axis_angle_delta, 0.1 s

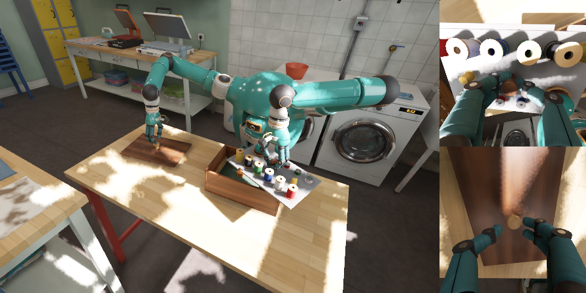R 415 -429 70, 6 1 -100, 98 16 6, 33, tips 0 -26 146, 12 24 147, -12 24 147. L 483 163 206, 2 6 -100, -39 -92 -7, 5, tips 0 12 145, 12 -10 146, -12 -12 146. Base. Camera 1074 253 679, -73 -36 -58, -46 89 3

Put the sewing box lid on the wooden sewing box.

right position: 0.0 0.0 0.0; rotation: -0.37 0.11 -0.92 0.1; gripper: 3.3; thumb: 0.0 0.0 0.0; index: 0.0 0.0 0.0; middle: 0.0 0.1 0.0
left position: -1.5 -3.5 -0.3; rotation: 0.01 -0.03 1.00 14.0; gripper: 0.0; thumb: 0.0 -2.5 -1.4; index: 0.0 1.8 -0.9; middle: 0.0 1.9 -0.9
base: 0.0 0.0 0.0
